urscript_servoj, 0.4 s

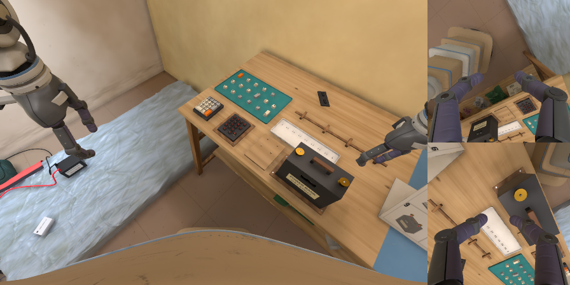R joints 119 68 -123 120 -79 6 40, 304 -417 213, 0 0 -100, -17 98 0, 33, tips 0 -25 146, 0 24 146. L joints 137 39 -119 131 -69 29 13, 299 261 324, 0 0 -100, 97 26 0, 47, tips 0 32 146, 0 -32 147. Torso joints 589. Base. Head 0 57. Camera 86 -1 644, 54 0 -84, 0 -100 0
servoj([2.0781, 1.1873, -2.1432, 2.1006, -1.3832, 0.1011, 0.6973]) # right
rq_move(189) # right
set_thumb([0.000, -0.025, 0.146]) # right
set_index([0.000, 0.024, 0.146]) # right
servoj([2.3987, 0.6816, -2.0693, 2.2851, -1.2029, 0.4984, 0.2315]) # left
rq_move(161) # left
set_thumb([0.000, 0.032, 0.146]) # left
set_index([0.000, -0.032, 0.147]) # left
set_torso([0.589])
set_base([0.000, 0.000, 0.0000])
set_head([0.0017, 0.9997])

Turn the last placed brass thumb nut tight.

servoj([2.1555, 1.1678, -2.1874, 1.8808, -1.4270, 0.1772, 0.4842]) # right
rq_move(187) # right
servoj([2.3988, 0.6820, -2.0690, 2.2870, -1.2027, 0.4976, 0.2330]) # left
set_base([0.000, 0.000, 0.0001])
